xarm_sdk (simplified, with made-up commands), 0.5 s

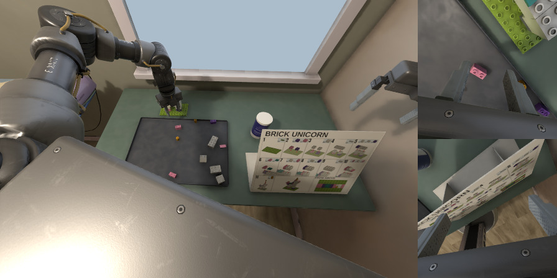R 543 -287 387, 0 0 -100, 0 -100 0, 110. L 534 404 99, 0 1 -100, 83 -55 -1, 48. Head 23 58. Camera 114 27 694, 48 20 -85, 39 -92 0
right.set_servo_cartesian([543.5, -286.8, 387.0, -180.0, 0.1, 0.0])
right.set_gripper_position(850)
left.set_servo_cartesian([533.9, 404.0, 99.2, -179.7, -0.3, 56.4])
left.set_gripper_position(368)
head.move(22.9, 58.4)

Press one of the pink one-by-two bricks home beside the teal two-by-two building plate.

right.set_servo_cartesian([543.2, -287.1, 387.1, -180.0, 0.0, 0.0])
left.set_servo_cartesian([500.3, 370.6, 55.0, -179.8, -0.1, 34.3])
